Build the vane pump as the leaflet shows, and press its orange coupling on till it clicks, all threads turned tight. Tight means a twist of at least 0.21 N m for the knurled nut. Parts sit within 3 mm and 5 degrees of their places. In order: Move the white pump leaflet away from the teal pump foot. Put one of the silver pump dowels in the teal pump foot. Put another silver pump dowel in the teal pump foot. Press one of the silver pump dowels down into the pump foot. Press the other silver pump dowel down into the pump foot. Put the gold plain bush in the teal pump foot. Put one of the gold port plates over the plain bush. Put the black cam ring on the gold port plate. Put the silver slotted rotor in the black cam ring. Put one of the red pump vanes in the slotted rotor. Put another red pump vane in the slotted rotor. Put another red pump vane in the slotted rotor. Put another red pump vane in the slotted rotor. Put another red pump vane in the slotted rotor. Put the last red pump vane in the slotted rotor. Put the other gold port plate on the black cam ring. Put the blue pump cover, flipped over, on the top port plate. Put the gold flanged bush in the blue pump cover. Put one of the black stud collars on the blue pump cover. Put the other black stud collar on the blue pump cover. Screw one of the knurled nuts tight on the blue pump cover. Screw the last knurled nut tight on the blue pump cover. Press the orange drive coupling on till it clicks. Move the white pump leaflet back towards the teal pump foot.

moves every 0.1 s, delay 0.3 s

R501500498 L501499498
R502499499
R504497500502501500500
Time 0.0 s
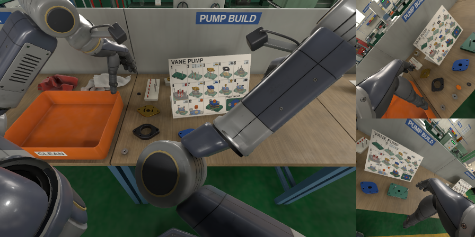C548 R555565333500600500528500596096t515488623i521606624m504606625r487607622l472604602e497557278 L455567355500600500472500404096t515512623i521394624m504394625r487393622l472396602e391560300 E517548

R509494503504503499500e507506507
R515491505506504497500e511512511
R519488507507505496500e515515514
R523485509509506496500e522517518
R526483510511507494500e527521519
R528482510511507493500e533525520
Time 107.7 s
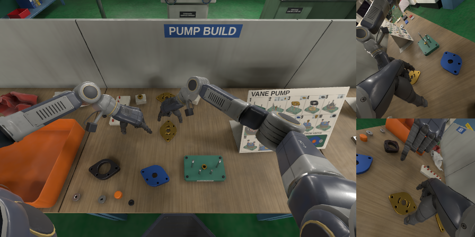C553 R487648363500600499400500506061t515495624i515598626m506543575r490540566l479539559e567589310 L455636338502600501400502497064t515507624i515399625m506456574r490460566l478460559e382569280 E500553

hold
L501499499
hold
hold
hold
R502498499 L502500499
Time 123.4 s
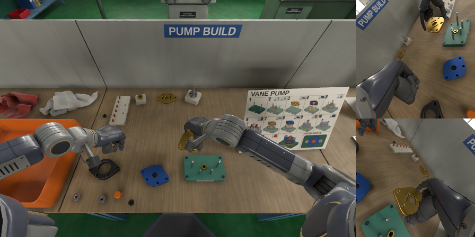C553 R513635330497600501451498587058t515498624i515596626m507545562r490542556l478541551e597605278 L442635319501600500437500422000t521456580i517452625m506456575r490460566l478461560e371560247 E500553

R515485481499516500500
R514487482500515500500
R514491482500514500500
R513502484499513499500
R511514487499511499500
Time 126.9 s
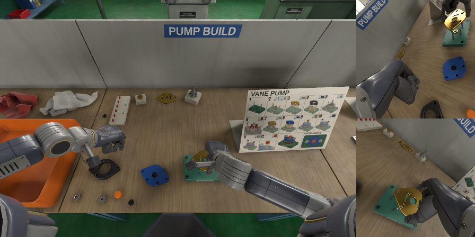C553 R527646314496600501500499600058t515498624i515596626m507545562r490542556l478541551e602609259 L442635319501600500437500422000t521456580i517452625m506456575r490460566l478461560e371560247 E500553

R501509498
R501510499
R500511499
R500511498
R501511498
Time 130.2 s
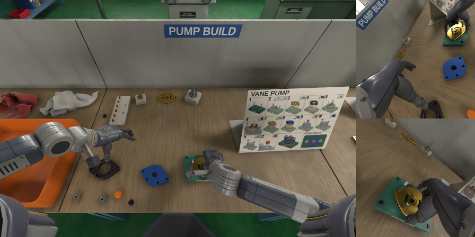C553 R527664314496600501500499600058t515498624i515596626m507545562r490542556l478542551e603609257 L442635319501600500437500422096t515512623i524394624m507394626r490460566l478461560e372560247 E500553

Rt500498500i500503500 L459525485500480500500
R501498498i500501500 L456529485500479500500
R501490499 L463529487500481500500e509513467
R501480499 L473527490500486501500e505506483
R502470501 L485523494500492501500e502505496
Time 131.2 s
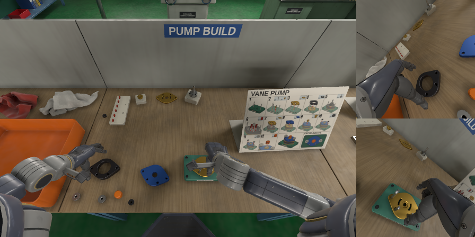C553 R528648316496600501500499600064t515494624i515600625m507545563r491542556l478541551e603608259 L415652310500600500479500402096t515510623i524396625m507395625r490460566l478461560e376568222 E500553

R532466533m499499505r500500502l500499504e511482514
R530469531500500499500m500499504r500500502l501500504
R526474527500500499500r500500502
R521479521r500500502
R516484515r500500502l500500501
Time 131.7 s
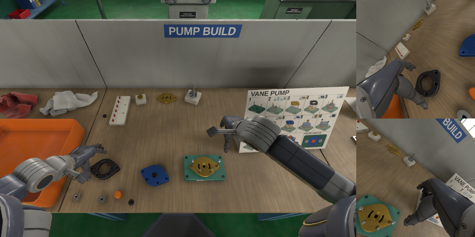C553 R543626332498600500500500600065t515492624i515601625m506543572r490540563l478539557e607601265 L415653310500600500479500402096t515510623i524396625m507395625r490460566l478461560e376569221 E500553

R512489511501500499500r500500502
R506494505
hold
hold
hold
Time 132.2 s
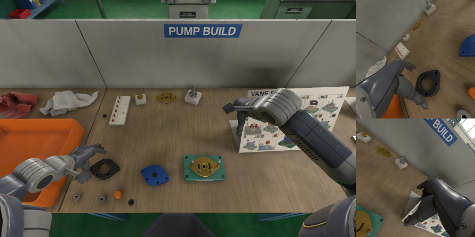C553 R552617342500600500500500600065t515492624i515601625m506543574r490540566l479539560e611594270 L415653310500600500479500402096t515510623i524396625m507395625r490460566l478461560e376568221 E500553

R501500499 L502507500500499500500
L503515501
L504520502
L504522502501499500500
L503519501
R500499499 L502515500
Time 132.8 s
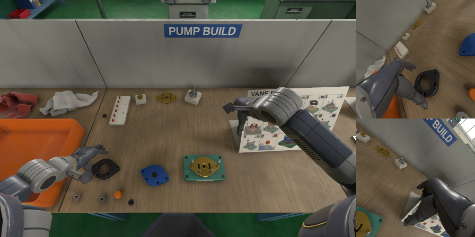C553 R552617342500600500500500600065t515492624i515601625m506543574r490540566l479539560e611593270 L415656310500600500480500402096t515510623i524396625m507395625r490460566l478461560e377573221 E500553

L501513499
L501511499
L500506499
hold
hold
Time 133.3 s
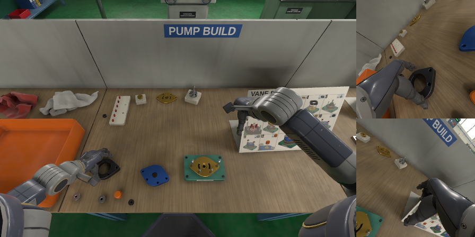C553 R552617342500600500500500600065t515492624i515601625m506543574r490540566l479539560e611593270 L416666311500600500481500402096t515510623i524396625m507395625r490460566l478461560e380582221 E500553

Lt500494501i500505501m500504500
Lt500493501i500506501
Li500505500m500504500
Lt500501501i500504500m500505500
Li500499500
Lm500505500
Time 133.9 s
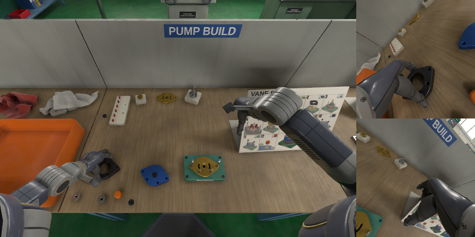C553 R552617342500600500500500600065t515492624i515601625m506543574r490540566l479539560e611593270 L416668311500600500481500402093t515507624i524401626m507398625r490460566l478461560e381583221 E500553

Lm500505500
Lm499500500
L500500499t500485503i499508501m500507500r500500499l501500499
Lt501469503i499515502m500514499r500500497l501500497
Lt501459500i499519501m500520498
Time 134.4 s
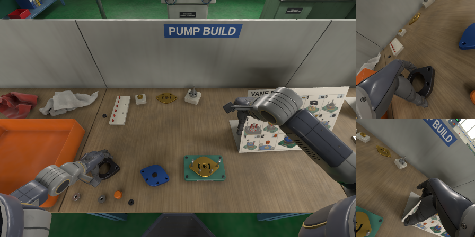C553 R552617342500600500500500600065t515492624i515601625m506543574r490540566l479539560e611593270 L416668311500600500481500402091t515508624i524401626m507404625r490460566l478461560e381583221 E500553

Lt501460500r500500497l501500497
Lt501461499i499519501m500521498r500500497
Ll501500498
Lr500500497l500500498
hold
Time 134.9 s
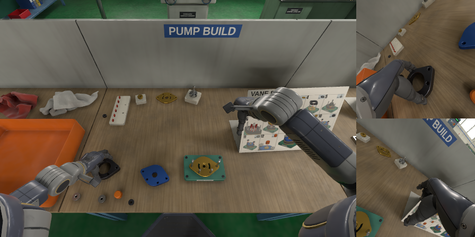C553 R552617342500600500500500600065t515492624i515601625m506543574r490540566l479539560e611593270 L416668311500600500481500402083t515502626i524404626m506404625r490460562l479461556e381583222 E500553

Li498519501r500499497l500500498
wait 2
L501497500499500500500r500499498l500499499
L501495500
L501493500
L501490500500501499500r499499499l500499499
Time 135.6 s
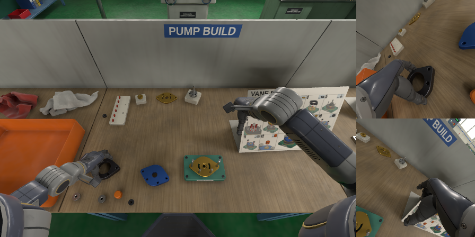C553 R552617342500600500500500600065t515492624i515601625m506543574r490540566l479539560e611593270 L416668311500600500481500402083t515502625i524404626m506405625r490459558l479461553e381583221 E500553

L501488499
L501487499
L501487499
L500485499
L501488499
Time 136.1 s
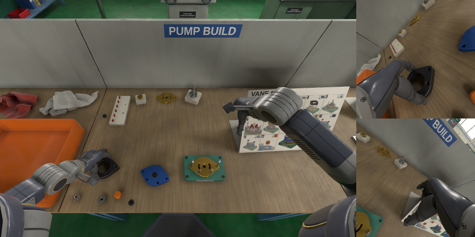C553 R552617342500600500500500600065t515492624i515601625m506543574r490540566l479539560e611593270 L417665311501600500480500402083t515502626i524404626m506404625r490458556l478459551e379580222 E500553

hold
hold
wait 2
L500487499
L500477499
L501467499
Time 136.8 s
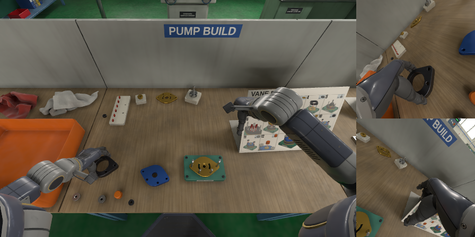C553 R552617342500600500500500600065t515492624i515601625m506543574r490540566l479539560e611593270 L417661311501600499480500402083t515502626i524404626m506404625r490458556l478459551e378577222 E500553

L502460499
L503452499e493461503
L507449499e495460505
L521455499e497478508
L536465499e496500514
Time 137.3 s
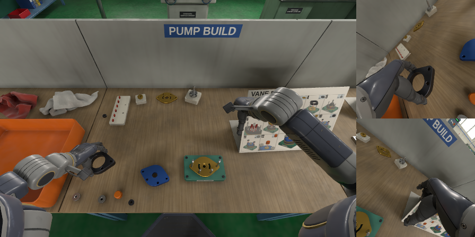C553 R552617342500600500500500600065t515492624i515601625m506543574r490540566l479539560e611593270 L417648311501600500480500402083t515502626i524404626m506404625r490458556l478459551e376568222 E500553

L546480499
L550493500500501501500
L552499500
L553501500500501500500
L553502499
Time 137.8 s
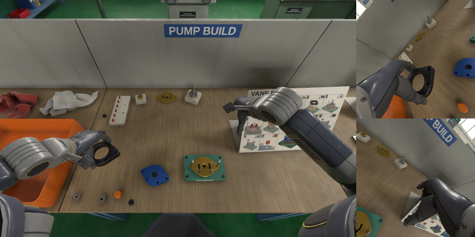C553 R552617342500600500500500600065t515492624i515601625m506543574r490540566l479539560e611593270 L431628312501600500480500402083t515502625i524404626m506404625r490458556l478459551e373562228 E500553

L553501499
L553500499500501500500t502463500r500499500l500499500
L553500499
L553501499501501500500
L552501499501501500500
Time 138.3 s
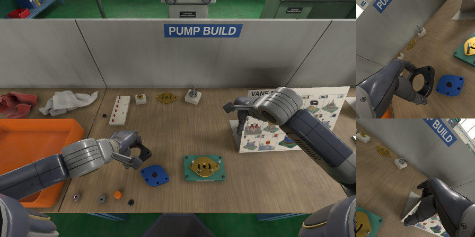C553 R552617342500600500500500600065t515492624i515601625m506543574r490540566l479539560e611593270 L459630312500600499479499402083t515502626i524404626m506404625r490458556l478459551e380587259 E500553

L552500499e554517540
L553500499500501500500e555511535
L553501499e555508529
L552501498500502500500e554505524
L551500499e552500520
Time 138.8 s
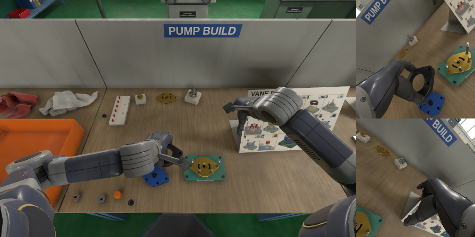C553 R552617341500600500500500600065t515492624i515601625m506543574r490540566l479539560e611593270 L488632313500600500478500402083t516502626i524404626m506405625r490457556l478458551e407603286 E500553

L549500499e548496516
L541504499501501499500e538496510
L530509498t500463500m500521498e526498505
L516511499e512501500
L506511500e502503498
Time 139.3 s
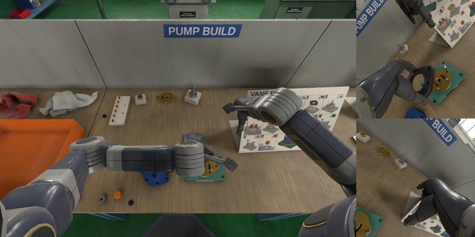C553 R552617341500600500500500600065t515492624i515601625m506543574r490540566l479539560e611593269 L514634314499600499477499403083t516502626i524404626m506405625r490457556l478458551e436605299 E500553

L500506499e499502498
Le499500500
L499497499
L499497499
hold
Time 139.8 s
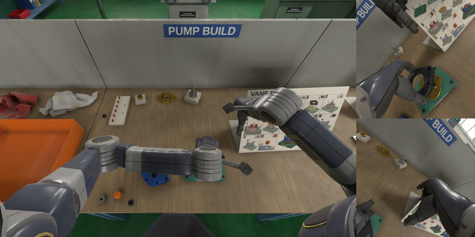C553 R552617341500600500500500600065t515492624i515601625m506543574r490540566l479539560e610593270 L526641314499600499476499403083t515503626i524404626m506405625r490457556l478458551e443605299 E500553

hold
hold
L498496499
hold
hold
hold
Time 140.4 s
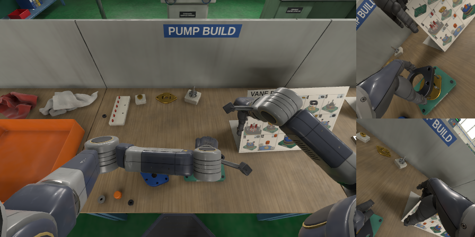C553 R552617341500600500500500600065t515492624i515601625m506543574r490540566l479539560e611593269 L525641314499600500476500403083t515503625i524404626m506405625r490457556l478458551e443605300 E500553

L499500499
L499503498
L499503498
L499501499
L498500499
L498501498
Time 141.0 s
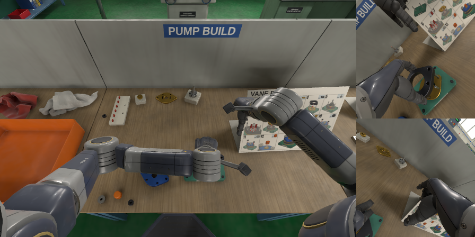C553 R552617341500600500500500600065t515492624i515601625m506543574r490540566l479539560e611593269 L525642314499600500476500403083t515503625i524404626m506405625r490457556l478458551e442606299 E500553

L499501498
L499500499
hold
hold
hold
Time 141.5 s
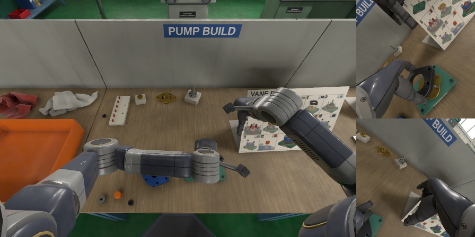C553 R552617341500600500500500600065t515492624i515601625m506543574r490540566l479539560e611593269 L525644314499600500476500403083t515503626i524404626m506405625r490457556l478458551e442607298 E500553

L499503499
L499509499t499464500i498520501
L499511499e498502498
L499511499e498501498
L499512499e498502497
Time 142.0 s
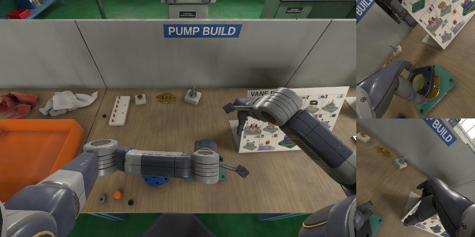C553 R552617341500600500500500600065t515492624i515601625m506543574r490540566l479539560e611593270 L525646314499600500476500403083t515503625i524404626m506405625r490457556l478458551e442607298 E500553

L499512499e498503497
L499512499e498503497
L499511499e498503497
L499511499e498503497
L499509499e498502498
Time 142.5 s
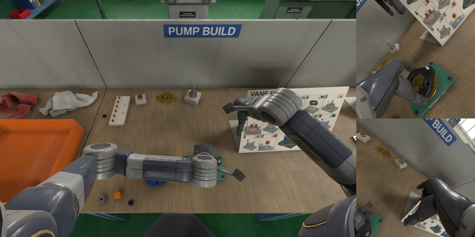C553 R552617341500600500500500600065t515492624i515601625m506543574r490540566l479539560e610594269 L525654314499600500476500403083t515503625i523405626m506405625r490457556l478458551e441609296 E500553

L498504499e499501499
Le499500500
hold
L499497499
R499498497 L499499499t499473501i499515501m501516499
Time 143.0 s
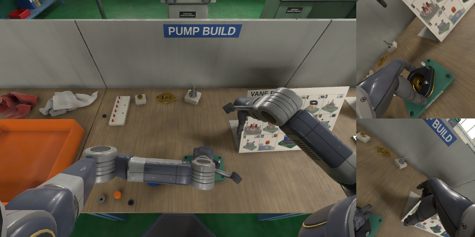C553 R552617341500600500500500600065t515492624i515601625m506543574r490540566l479539560e610593270 L525660314499600500476500403083t515503625i523405626m506405625r490457556l478458551e440610294 E500553

R499492491 Lt500491501i500505501m500505500
R499484484 Lt500501500i500499500m500499500
R499476476e507489499 Lt500501500i500498500m500498500
R500470470 Lt500501500i500497500m500497500
R500469470499500500500 Lm500498500
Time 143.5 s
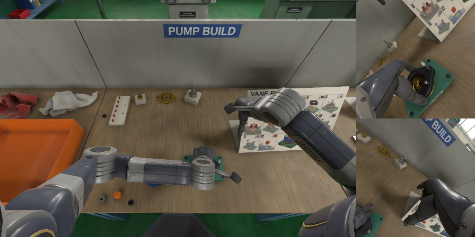C553 R552615339500600500500500600065t515492624i515601625m506543574r490540566l479539560e611593269 L525660314500600500476500403085t515504625i524404626m506404625r490457556l478458551e440611294 E500553

R499472472 L499498499
R499478478 L499489499
R499485485e507483501 L497477499
R499492492e506485500 L490467499i500499500m500497500r500501502l500500502
L480462499t500502500i500498500r500502506l501502505
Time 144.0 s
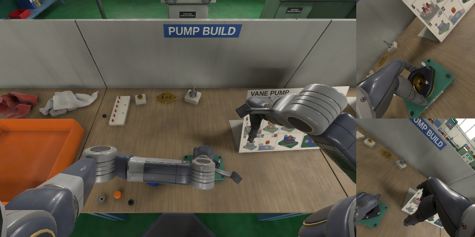C553 R552600325500600500500500600065t515492624i515601625m506543574r490540566l479539560e615587269 L525659314499600500476500403090t515506625i524400626m506401625r490457556l478458551e440610294 E500553

L464466499m500497500r500501504l501503504e470493502
R498499499 L451474500t500502500i500499500r500503504l501502504e457493496
L451484499t500502500r500502504l500500503e454495489
L457490498e459495486
L468494498l501500502
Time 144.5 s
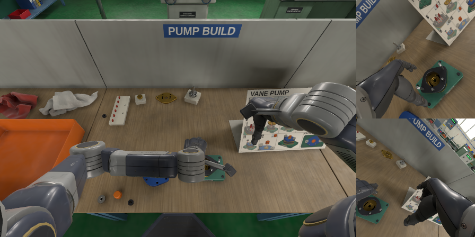C553 R552597322500600500500500600065t515492624i515601625m506543574r490540566l479539560e616583269 L516643314500600500476500403093t515507625i524399626m506398626r490459561l478460555e432607296 E500553

L478497499r500499501l501500501
L489498499r500499501
Lr500499501l500500501
hold
Lr500500501
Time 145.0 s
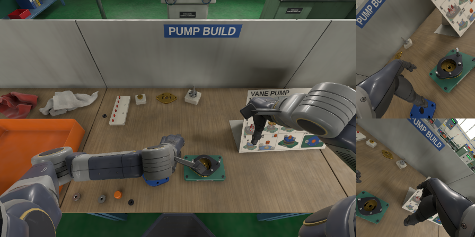C553 R552597322500600500500500600065t515492624i515601625m506543574r490540566l479539560e617583269 L496637314500600500476500403096t515509624i524398626m506398626r490460565l479460559e413605290 E500553

hold
hold
R499499499
R498499499 L500500500
hold
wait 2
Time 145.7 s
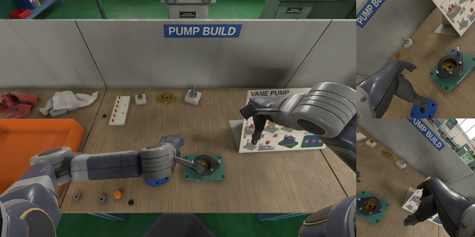C553 R552597322500600500500500600065t515492624i515601625m506543574r490540566l479539560e617583269 L495637314499600500476500403096t515509624i524398626m506398626r490460566l478460560e412605289 E500553

B502497500
B506488500
B512475500
B517462500
B521453500
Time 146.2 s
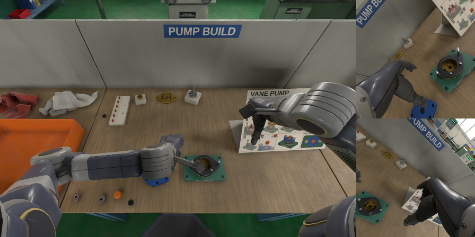C553 R552597322500600500500500600065t515492624i515601625m506543574r490540566l479539560e617583270 L496637314500600500476500403096t515509624i524398626m506398626r490460566l478460560e413605290 E500553

B524449500
L501500499 B525448500
B523450500
B520457500
B516467500
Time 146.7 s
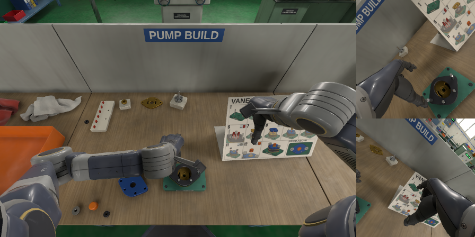C553 R552597322500600500500500600065t515492624i515601625m506543574r490540566l479539560e613583268 L495637314499600500476499403096t515509624i524398626m506398626r490460566l478460560e409605288 E500553

B511478500
B504490500
hold
hold
hold
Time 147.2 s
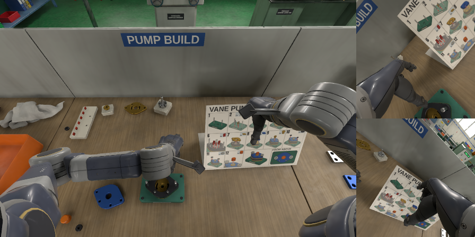C553 R551597321499600500500500600065t515492624i515601625m506543574r490540566l479539560e614582269 L494637313499600500476499403096t515509624i524398626m506398626r490460566l478460560e410605288 E500553

hold
hold
R502500500
hold
hold
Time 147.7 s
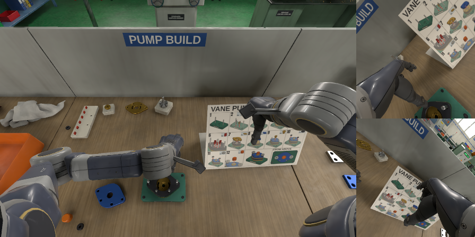C553 R552597322500600500500500600065t515492624i515601625m506543574r490540566l479539560e617583270 L496637314500600500476500403096t515509624i524398626m506398626r490460566l478460560e413605290 E500553

hold
L497499509500499500500t500496500i500502500m500503500
L495498521500497500500t500487500i500510500m500511500
L492497532500496500500t500488500i500511500m500512500
L489497540500495500500t500489500i500509500m500512500e495491506
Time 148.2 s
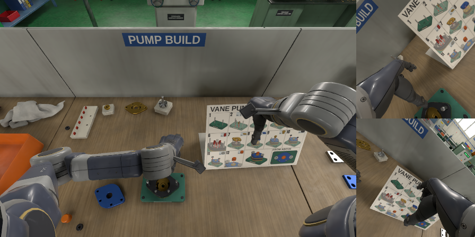C553 R552597322500600500500500600065t515492624i515601625m506543574r490540566l479539560e617583269 L496637314500600500476500403096t515509624i524398626m506398626r490460566l478460560e413605289 E500553

L487496548500494500500i500503500m500505500e496488509
L486495554501493499500i500503500m500504500e499488510
L485495558501492499500e501487512
L485495559501492500500i500503500e505486515
L485495559501492500500t500498500i500499500m500501500e508486516
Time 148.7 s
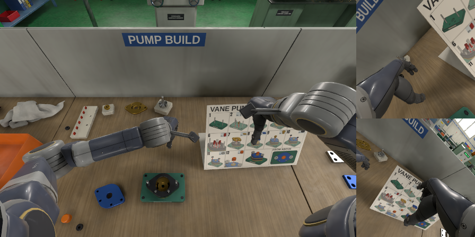C553 R552597322500600500500500600065t515492624i515601625m506543574r490540566l479539560e617583269 L490636336499600499485499401066t515492625i524411626m506413626r490460566l478460560e411601292 E500553

L485495560501492500500t500488499i499504500m500506499r500500498l501500498e510485517
L485495560501493500500t500498500i500500499m500502500r500499500l500501500e514484518
L485495559501493500500t500504500i500501500m500498500r500500501e517483519
L485496557501492500500r500500501l500500501e521483519
L486499552501493499500e522484517
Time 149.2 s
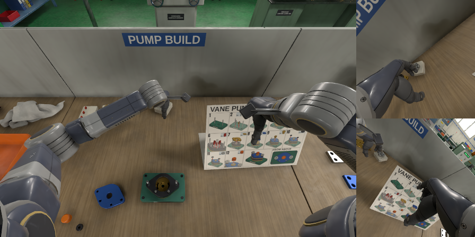C553 R552597322500600500500500600065t515492624i515601625m506543574r490540566l479539560e617583269 L482634366500600499499499400058t515488624i524413626m506416625r490460566l479460559e414593300 E500553

L490509540501495500500
L493518526501496500500
L496521513
L498519503
L499510499
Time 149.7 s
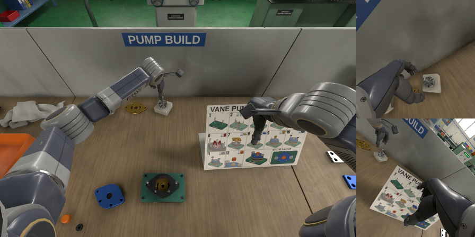C553 R552597322500600500500500600065t515492624i515601625m506543574r490540566l479539560e617583269 L474635397500600499512499401062t515492624i524414626m506414625r490460566l479461560e425584310 E500553

L499503498
hold
hold
L500508500500498500500
L501518501501495500500
